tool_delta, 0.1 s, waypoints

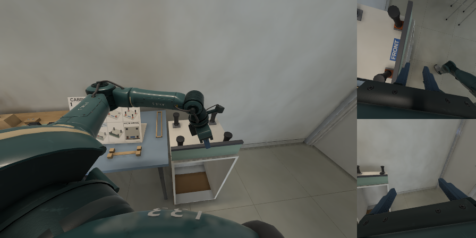R 474 266 -136, 33 12 94, 89 -38 -26, 110. L 117 394 332, 33 94 4, 12 0 -99, 34. Base. Head 33 39. Camera 1333, 0 63 78, 100 0 0

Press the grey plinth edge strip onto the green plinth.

done
